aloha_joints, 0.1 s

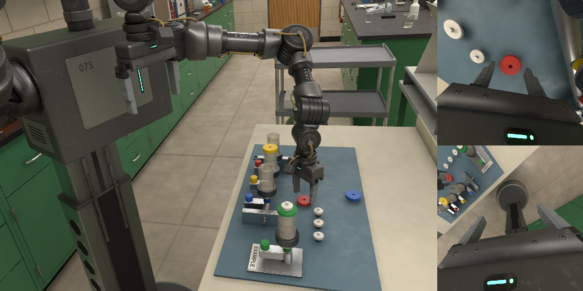R joints 135 8 -85 124 -69 42 -144, 315 -33 494, 0 0 -100, 0 -100 0, 110. L joints 82 48 -122 98 -53 -10 -152, 453 383 47, 0 0 -100, -94 34 0, 62. Torso joints 844. Camera 873 -484 738, -58 67 -46, 78 62 -9
[1.435, 0.846, -2.138, 1.719, -0.916, -0.183, -2.654, 0.56, 2.359, 0.148, -1.491, 2.166, -1.211, 0.735, -2.521, 1.00, 0.844]

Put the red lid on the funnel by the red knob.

[1.399, 0.832, -2.139, 1.681, -0.885, -0.189, -2.674, 0.56, 2.359, 0.148, -1.491, 2.167, -1.211, 0.735, -2.520, 1.00, 0.844]
